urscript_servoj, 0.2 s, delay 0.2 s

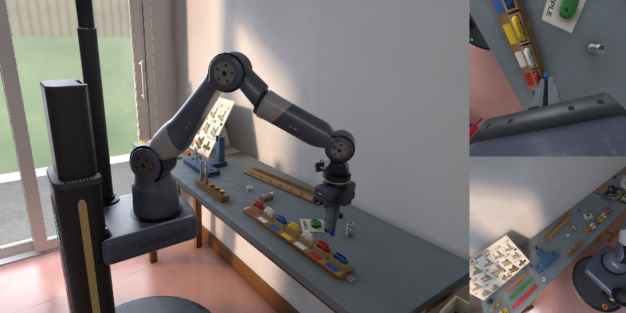R joints 51 46 68 0 65 -143, 395 -417 88, 0 1 -100, 100 2 0, 5. Torso joints 413. Base. Camera -295 -988 570, 52 79 -32, 84 -55 2
servoj([0.8973, 0.8112, 1.1938, 0.0085, 1.1424, -2.4946])
rq_move(243)
set_torso([0.413])
set_base([0.000, 0.000, 0.0000])

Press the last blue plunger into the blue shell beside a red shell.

servoj([1.0065, 0.9078, 1.0360, 0.0003, 1.1970, -2.5879])
rq_move(255)
set_base([0.000, 0.000, -0.0002])
